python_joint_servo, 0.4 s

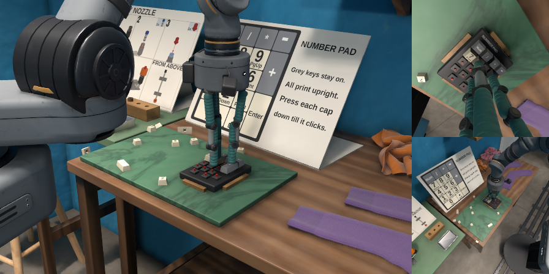R joints 55 -51 33 111 -13 43 -88, 491 -157 838, -3 -2 -100, 97 -26 -2, 27. Torso joints 702. Camera -237 -482 1197, 83 41 -37, 44 -90 1
arm.servo_j([0.960, -0.894, 0.577, 1.943, -0.231, 0.752, -1.539])
arm.gripper.move(0.027)
torso.move(0.702)

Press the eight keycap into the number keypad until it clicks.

arm.servo_j([0.960, -0.901, 0.541, 1.954, -0.194, 0.762, -1.546])
